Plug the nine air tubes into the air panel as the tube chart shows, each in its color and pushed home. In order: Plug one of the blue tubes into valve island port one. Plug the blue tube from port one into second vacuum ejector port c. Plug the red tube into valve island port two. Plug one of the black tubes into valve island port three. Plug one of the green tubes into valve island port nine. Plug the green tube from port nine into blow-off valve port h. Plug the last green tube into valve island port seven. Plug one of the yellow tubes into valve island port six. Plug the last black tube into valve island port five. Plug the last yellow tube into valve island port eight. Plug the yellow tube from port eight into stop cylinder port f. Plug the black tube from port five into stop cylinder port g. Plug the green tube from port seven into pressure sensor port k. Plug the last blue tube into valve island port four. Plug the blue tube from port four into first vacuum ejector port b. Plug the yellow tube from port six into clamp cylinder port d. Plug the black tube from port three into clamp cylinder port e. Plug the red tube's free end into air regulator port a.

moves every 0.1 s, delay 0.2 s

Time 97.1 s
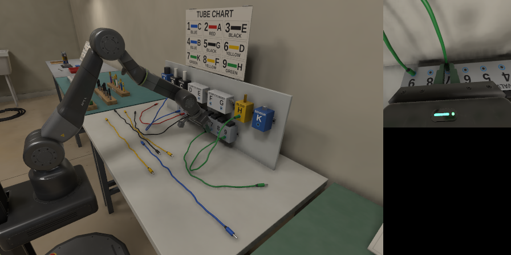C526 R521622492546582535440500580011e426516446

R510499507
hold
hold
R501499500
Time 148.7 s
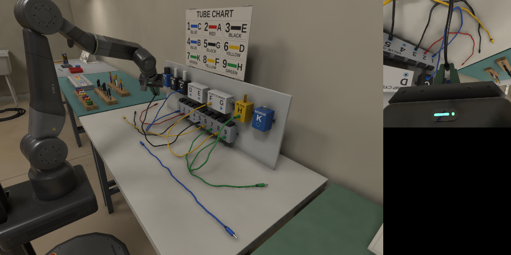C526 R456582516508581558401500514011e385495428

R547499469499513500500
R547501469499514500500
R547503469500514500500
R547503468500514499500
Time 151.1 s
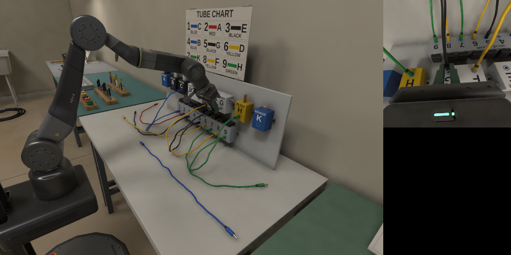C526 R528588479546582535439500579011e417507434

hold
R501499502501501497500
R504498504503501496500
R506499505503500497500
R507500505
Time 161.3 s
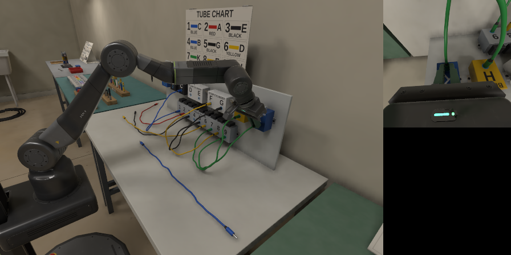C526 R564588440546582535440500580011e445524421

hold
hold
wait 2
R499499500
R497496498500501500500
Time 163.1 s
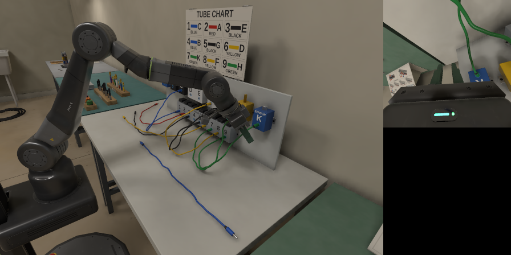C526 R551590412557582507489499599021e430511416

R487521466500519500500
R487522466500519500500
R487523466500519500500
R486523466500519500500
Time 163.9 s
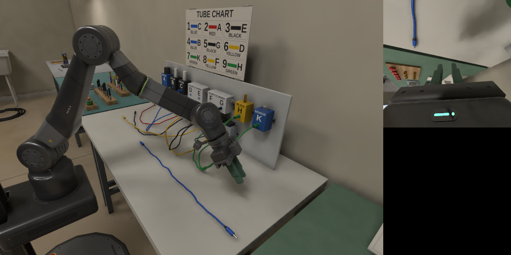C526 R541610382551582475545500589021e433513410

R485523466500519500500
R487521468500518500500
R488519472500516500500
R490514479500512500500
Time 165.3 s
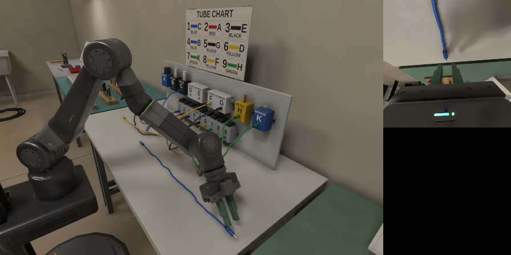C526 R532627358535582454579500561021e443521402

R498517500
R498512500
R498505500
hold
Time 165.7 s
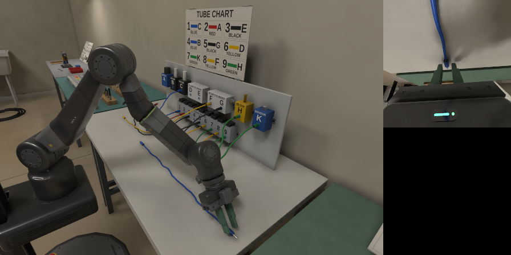C526 R532635358535582455579500562021e447525401

R499499500
R499499500501500500478
hold
hold
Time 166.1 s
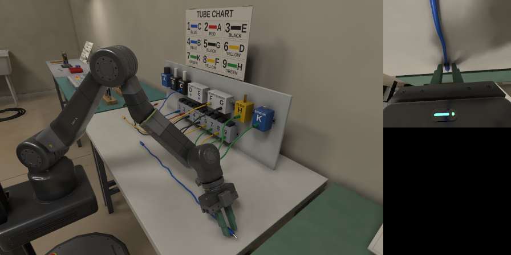C526 R532636357535582455579500562021e447525401

hold
hold
hold
hold
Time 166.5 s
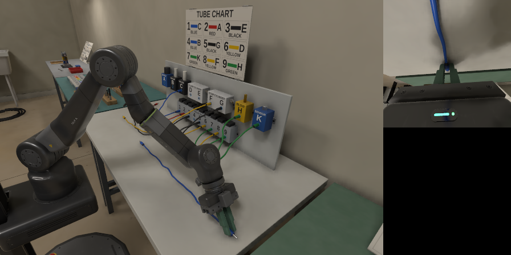C526 R532636357535582455579500562011e447525401

hold
R499491501500497500500
R498482503500495500500
R492477511500493500500
R486478521500492500500
R478483533500492500500
R472490541500493500500
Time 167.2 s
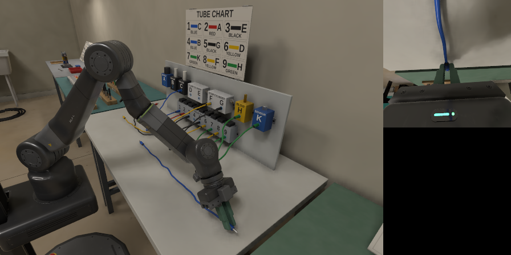C526 R531631359538582458574500567011e443521402

R469494545500494500500
R468495546500493500500
R467495546500493500500
R468495546501494500500
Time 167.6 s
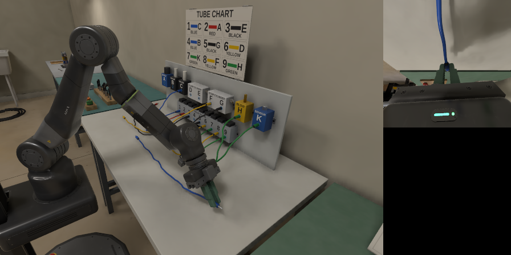C526 R520625376543582462567500575011e432512408

R468495546501494500500
R468495547500494500500
R468495547500493500500
R469495546501493501500
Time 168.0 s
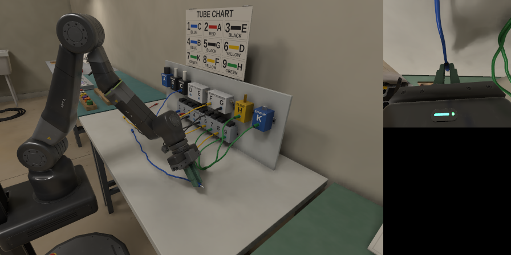C526 R506623396546582466559500581011e421505415

R469495546501494501500
R468495546500494500500
R468495546500493500500
R469495546501493500500
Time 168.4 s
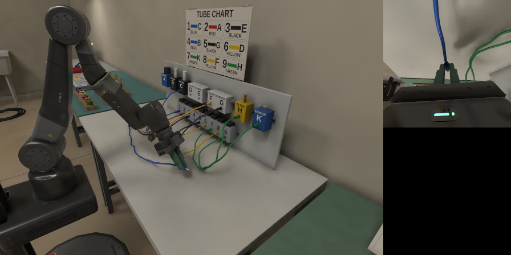C526 R492621416549582471551500586011e409501422

R469495547501494500500
R469495547500494501500
R469495547500494501500
R469495546500493501500
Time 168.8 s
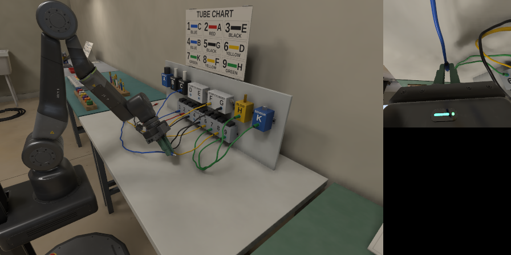C526 R478619435552582476542500591011e399498427

R470495546501493500500
R472495546501493500500
R477496545500492501500
R483497543500491501500
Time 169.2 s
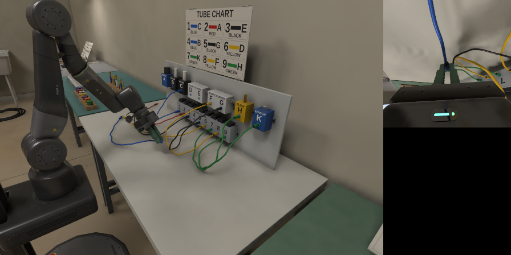C526 R465617455554582481533500594011e390497431

R492498542500490501500
R499499540500489500500
R507500538501487500500
R514500537501485500500
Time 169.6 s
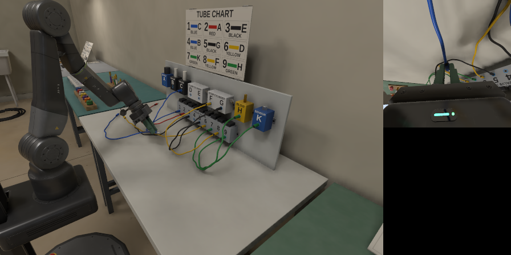C526 R457615474556582488520501598011e387498437

R522501535501484500500
R529502533500483500500
R534502532500482500500
R537502531501481500500
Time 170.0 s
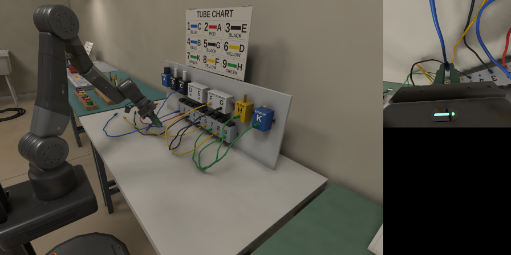C526 R462616491557582500499500600011e390500443

R538503530501481500500
R538503530501481500500
R535504529501482499500
R532504526500483499500
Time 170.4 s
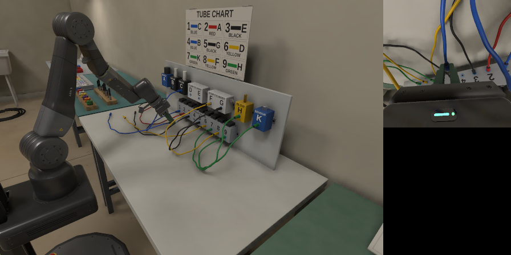C526 R478617505554583516472500596011e400505450

R527506521500485499500
R520507516500487500500
R513505510500490500500
R507503506500494500500
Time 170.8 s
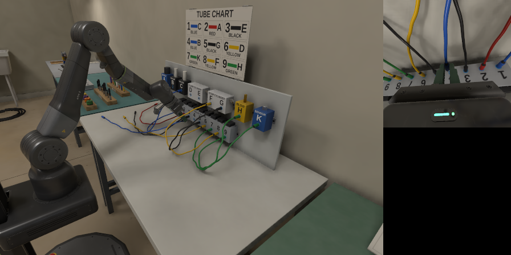C526 R492620517549582529448500586011e409512456

R503501503
hold
hold
hold
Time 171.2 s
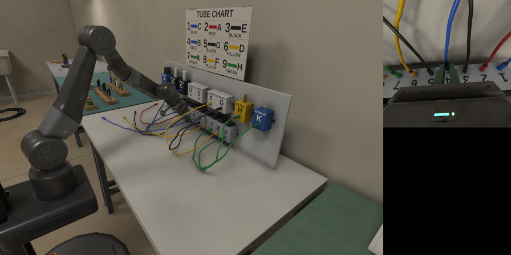C526 R496622520546582534440500580011e413514458

hold
hold
R500499498
hold
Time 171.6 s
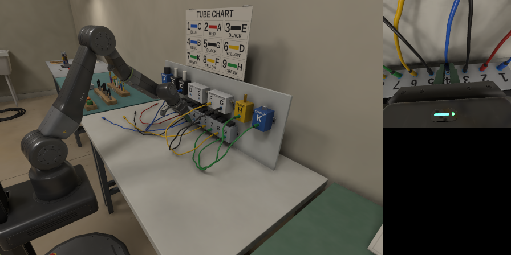C526 R496622520546582534440500580011e413514458

hold
hold
hold
hold
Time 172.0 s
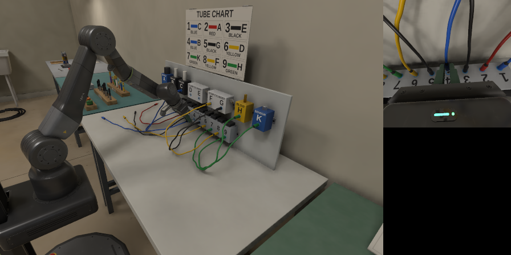C526 R496622520546582534440500580011e413514458

R501500501500499500500
R503500503
R505500504
R507500505
R509500506
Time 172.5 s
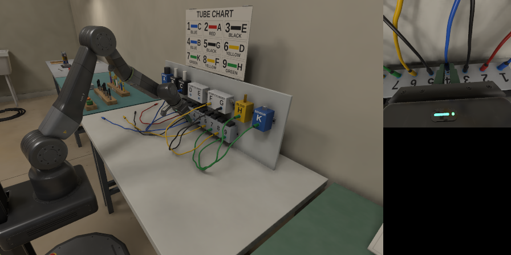C526 R497622521545582534440500580011e413515459

R510499507
R510498507
R509498506
R508499506
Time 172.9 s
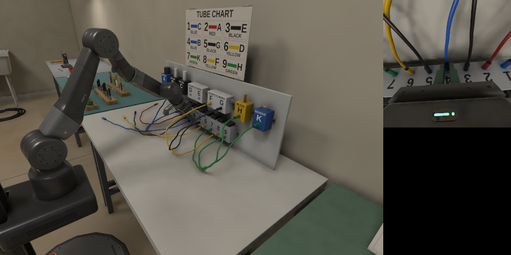C526 R500622523545583534440500580011e415517461

hold
R500499500
R497499498
hold
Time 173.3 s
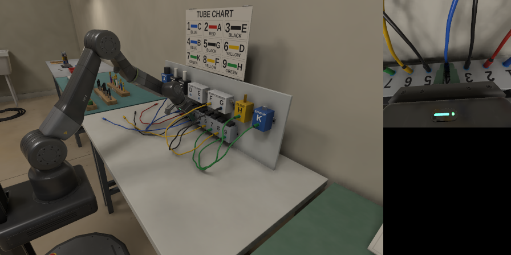C526 R501622524544583533440500580011e416518461

R497499498
hold
hold
R499499499
R501499501
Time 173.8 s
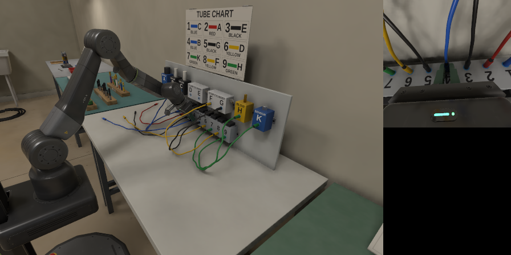C526 R501622524546582534440500580011e416517461

R503499502
R505499504
hold
hold
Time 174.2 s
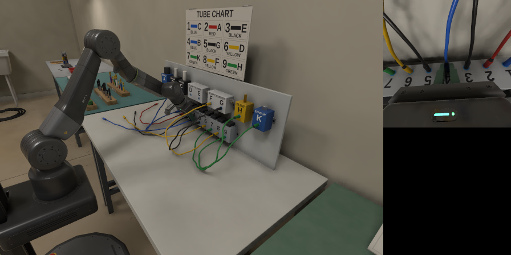C526 R501622524545583534440500580011e416518461

R501499501
R499499499
R498499499
hold
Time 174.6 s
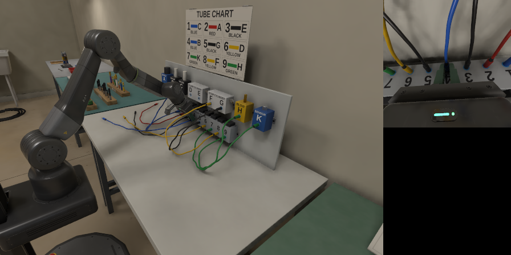C526 R501622524545583534440500580011e416518461

hold
R498499499500499500510
R499499499500499500506
hold
hold
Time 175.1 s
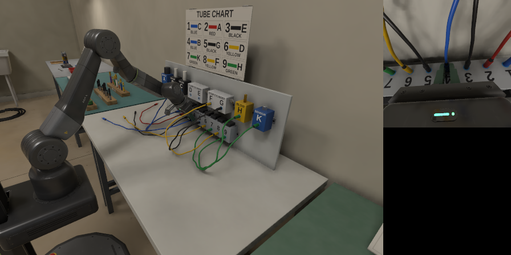C526 R501622524545582534439500579011e416517461

R498499499
R498499498
R498499498500500500483
hold
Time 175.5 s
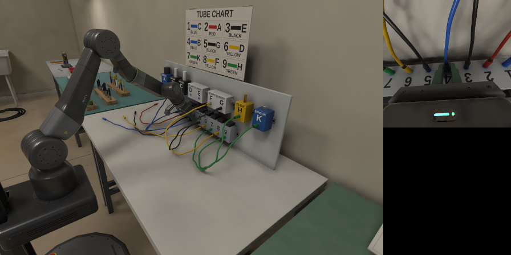C526 R501622524545582534439500579017e416517461

hold
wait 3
R500500500
R502500501
R503500502
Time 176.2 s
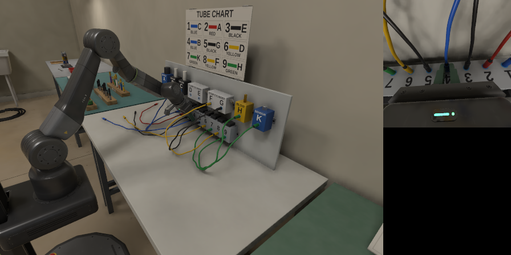C526 R501622524545582534439500579011e415517460

R504500503
hold
hold
R501500501
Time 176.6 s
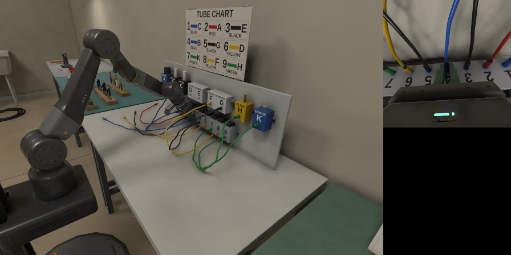C526 R501622524544583534439500579011e416518461

R498500499
R497500498
hold
hold
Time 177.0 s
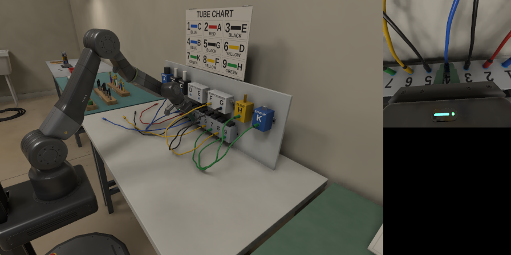C526 R501622524545582534439500579011e415517461

R498499498500500501511
hold
hold
hold
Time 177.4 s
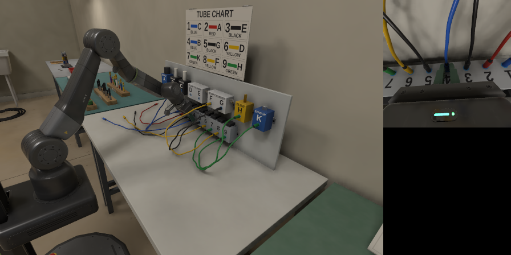C526 R501622524545582535439500579011e415517460

hold
hold
R497497498500499500500
R493492495500497500500
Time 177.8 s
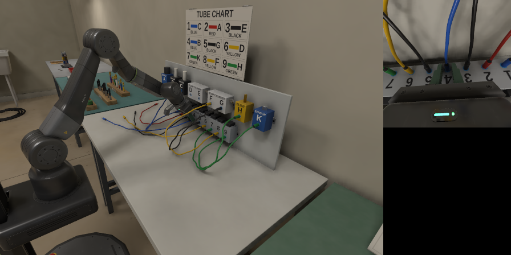C526 R500622523545583535439500579022e415517460

R486484491500495500500
R477475487500492500500
R468470485500491500500
R463469485500491500500
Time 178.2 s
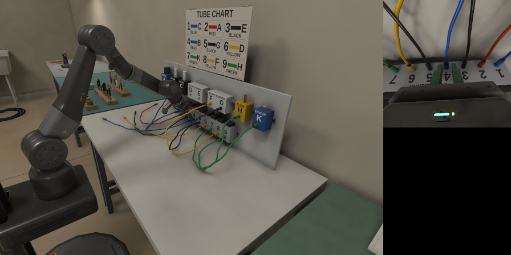C526 R496617521543583537435500576022e413514457

R459470485500492500500
R457471486500493500500
R456473487500494500500
R456476490500493500500
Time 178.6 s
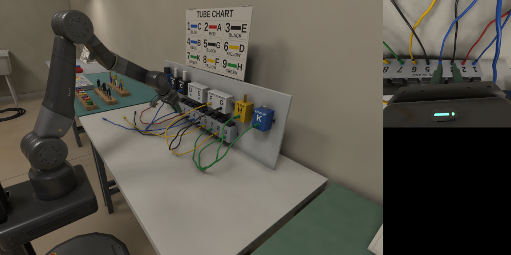C526 R480604514538582542426500567022e400503445

R456479494500491501500
R456484498500490501500
R456490502500489500500
R456495506500487500500
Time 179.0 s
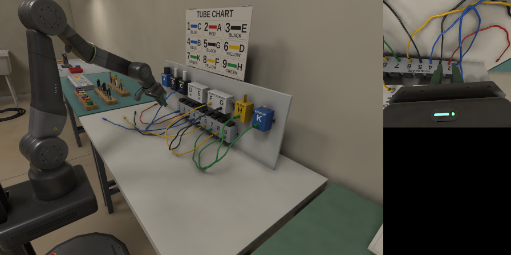C526 R461595510533582547418500558022e386496432

R457500510500486500500
R458505514500485501500
R458510518500483501500
R458514522500482500500
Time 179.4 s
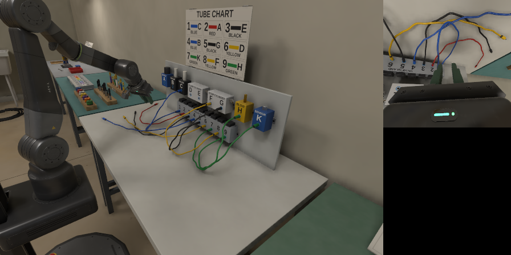C526 R442593513524582552409501541022e378494424

R458517524500482500500
R458518524500481501500
R458519524500481501500
R458519524501481501500
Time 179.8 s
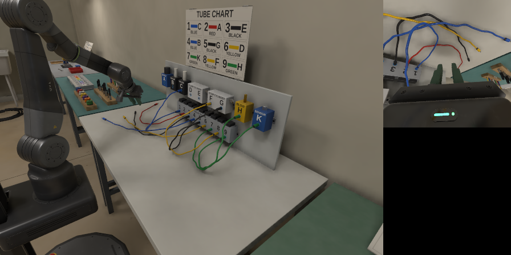C526 R424600523509582556401501516022e377494427

R457518524501481501500
R458518524500481500500
R458518524500481500500
R458518523500481501500
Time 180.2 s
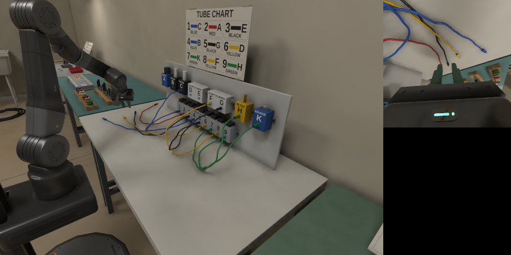C526 R405608533493582557401500488022e378496436

R458518523501481501500
R458518523501481501500
R458518523500481501500
R459518522500481500500
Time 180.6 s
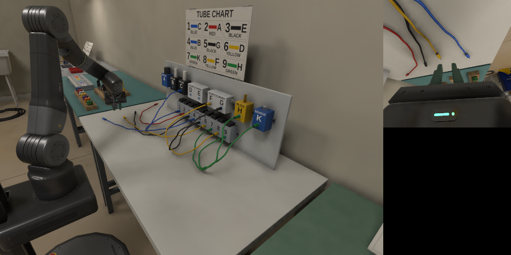C526 R387616543477582553408500460022e377500448

R462517521501483500500
R466515518501485501500
R474511513500488501500
R484507508500492500500
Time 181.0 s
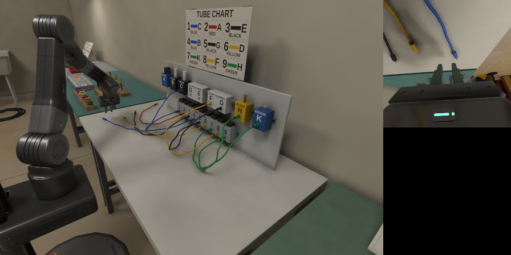C526 R369624552464582545422500438022e374506462

R491503504500496500500
hold
R499499499
hold
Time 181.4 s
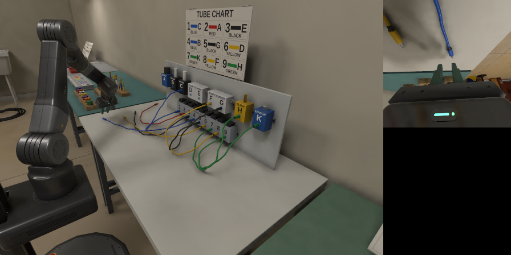C526 R363627555460582541429500430022e372510468

hold
R500502497501497500500
R500505495501494500500
R500509492500491500500
R499513491500488500500
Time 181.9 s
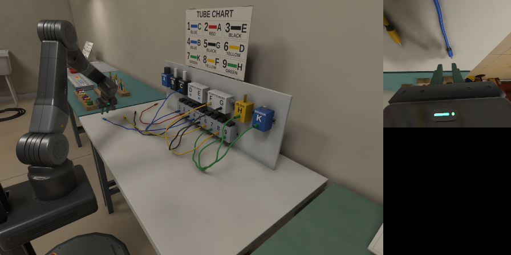C526 R362627555458582540431500428022e372510468

R499516492500490501500
R499515495500494500500
R500511497
R500507499
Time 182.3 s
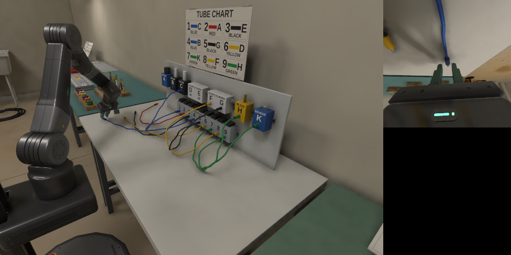C526 R362634552453582534442500419022e374513473

hold
R500501499
R500499498500500500478
hold
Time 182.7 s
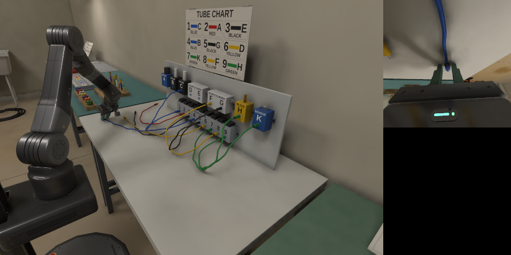C526 R362636552453582533443500418022e375515475

R500499499
hold
hold
hold
hold
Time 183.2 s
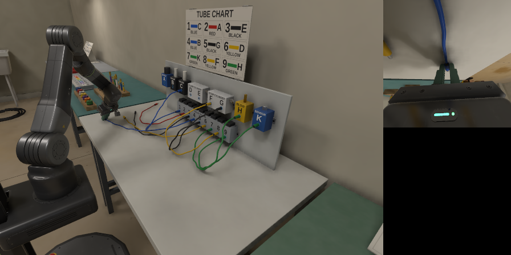C526 R362636552453582533443500418011e375515475

hold
R500491499500503500500
R502482500500506500500
R509475500501510500500
R517473502500514500500
R527475503500517500500
R534479504500518500500
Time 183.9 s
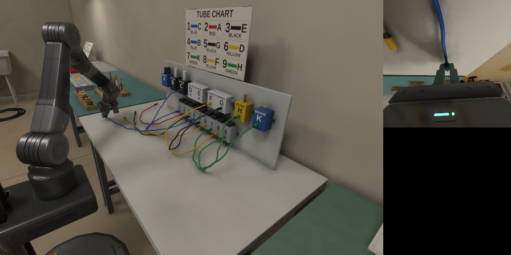C526 R364630552456582537436500423011e374511470

R537481504501519500500
R538482504500519500500
R537482503500519500500
R538482503500519499500
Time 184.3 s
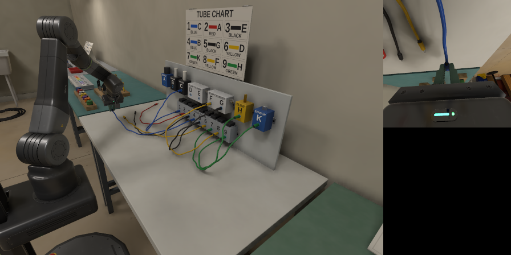C526 R377621554467581548418500443011e377507462

R538482503500519499500
R538482503500520499500
R538482502500520500500
R538482502501519500500
